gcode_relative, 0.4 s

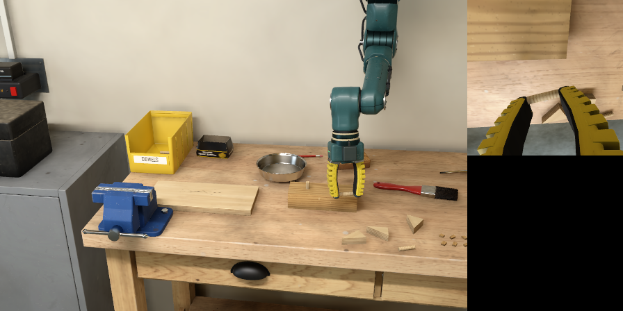R 181 -61 76, 20 5 -98, -25 97 0, 38. Base. Camera 1430 -68 731, -89 -20 -40, -20 98 -4

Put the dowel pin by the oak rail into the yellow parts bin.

G91 G1 X-10.5 Y-14.2 Z7.1 A-0.3 B0.5 C-0.5 S35.1
